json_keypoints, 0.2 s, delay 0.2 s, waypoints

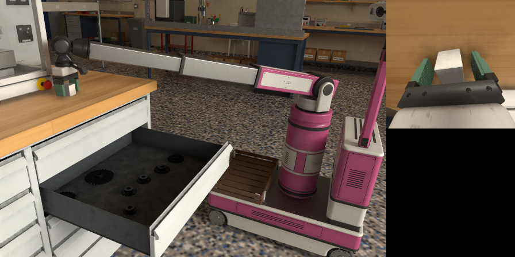R 848 852 368, 0 0 -100, -18 98 0, 80. Camera -147 1750 728, 39 -84 -39, -90 -43 3
{"arm": {"points": [847.8, 851.9, 488.2, 857.1, 803.1, 368.2, 839.5, 901.1, 368.2]}}

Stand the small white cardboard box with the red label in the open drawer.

{"arm": {"points": [847.2, 852.1, 486.9, 852.9, 823.0, 366.9, 842.4, 881.6, 366.9]}}
